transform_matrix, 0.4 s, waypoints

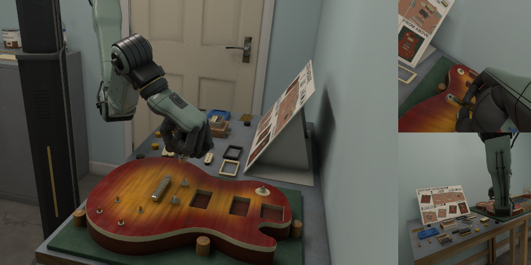R 248 -547 120, 2 0 -100, 80 -60 1, 1, tips 23 41 128, 24 70 130, 8 54 76, -14 51 67. Base. Camera 83 -1264 498, 24 89 -39, 97 -24 5
matrix: 0.598 0.802 0.018 0.248 0.802 -0.598 0.000 -0.547 0.011 0.015 -1.000 0.120; gripper: 0.001; thumb: 0.023 0.041 0.128; index: 0.024 0.070 0.130; middle: 0.008 0.054 0.076; ring: -0.014 0.051 0.067
base: 0.000 0.000 0.000

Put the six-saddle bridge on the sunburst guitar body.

matrix: 0.577 0.817 0.014 0.224 0.817 -0.576 -0.011 -0.605 -0.001 0.017 -1.000 0.093; gripper: 0.000; thumb: 0.023 0.050 0.124; index: 0.026 0.061 0.126; middle: 0.008 0.053 0.077
